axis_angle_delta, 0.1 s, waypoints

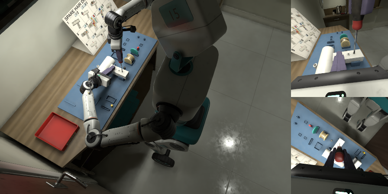R 418 -82 222, 0 0 -100, -39 92 0, 29. L 484 -74 84, -6 -89 -44, -100 7 0, 0. Base. Camera 21 482 1091, 17 -40 -90, -92 -39 0

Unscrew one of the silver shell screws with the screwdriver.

right position: 0.1 -0.1 -0.3; rotation: 0.01 0.00 1.00 6.4; gripper: 0.0
left position: 0.0 0.1 -0.2; rotation: 0.99 -0.15 -0.07 0.8
base: 0.0 0.0 0.0
